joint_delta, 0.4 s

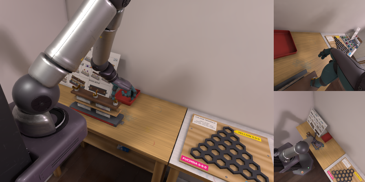R joints 30 43 39 124 79 -53 -41, 468 -61 147, 0 0 -100, 59 -81 0, 82, tips 14 -3 124, 24 94 125, 6 94 125, -10 40 65, -22 39 58. Torso joints 800. Base. Camera -204 -398 700, 77 30 -56, 41 -91 8

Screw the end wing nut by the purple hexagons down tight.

R530498486487458550447487t502503501i500500500m500499500r500500500l501500501 B500500500
